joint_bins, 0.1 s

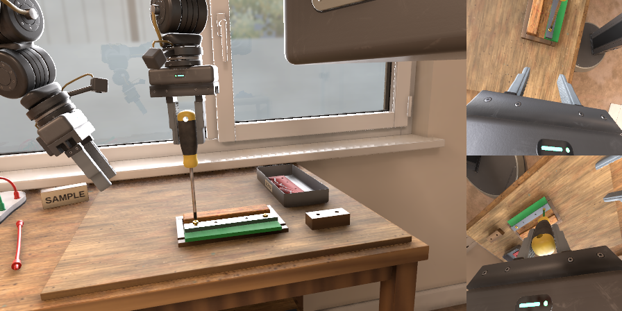R joints 108 -16 -122 78 -57 24 48, 502 76 947, 0 0 -100, 66 75 0, 33. L joints 86 36 -103 79 -63 26 26, 553 216 890, -17 -45 -88, -94 35 0, 56. Torso joints 751. Camera -41 326 1048, 82 -52 -23, -54 -84 -5

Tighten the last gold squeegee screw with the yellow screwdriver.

126 128 130 127 126 127 86 3 127 128 128 128 129 128 128 129 130
